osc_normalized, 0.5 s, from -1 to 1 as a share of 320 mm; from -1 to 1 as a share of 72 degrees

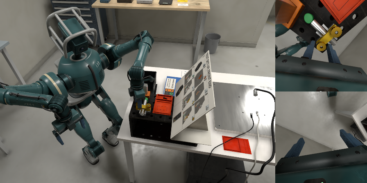R 369 -307 268, 0 0 -100, 0 100 0, 110. L 464 50 259, 0 0 -100, 87 -49 0, 38. Base. Camera 981 -467 1022, -52 52 -68, 73 68 -4

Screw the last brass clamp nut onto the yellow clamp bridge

[0.000, 0.000, 0.000, 0.000, 0.000, 0.000, -1.00, 0.000, -0.001, 0.003, 0.000, 0.000, 0.000, 0.76, 0.000, 0.000, 0.000]
